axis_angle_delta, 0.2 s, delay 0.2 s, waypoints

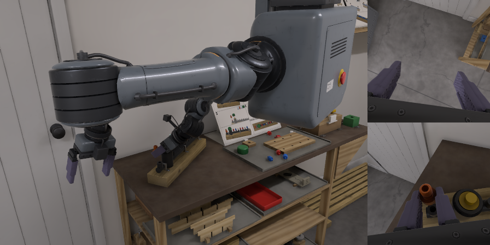R 535 42 138, 74 21 -64, 26 -96 -1, 26. L 407 433 269, 31 16 -94, -15 -97 -21, 94. Base. Camera -290 824 692, 61 -71 -36, -77 -64 -5

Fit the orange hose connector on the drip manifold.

right position: -0.7 -0.3 -0.9; rotation: -0.99 0.00 0.11 0.1; gripper: 1.6
left position: -0.1 -0.1 0.0
base: 0.0 0.0 0.0
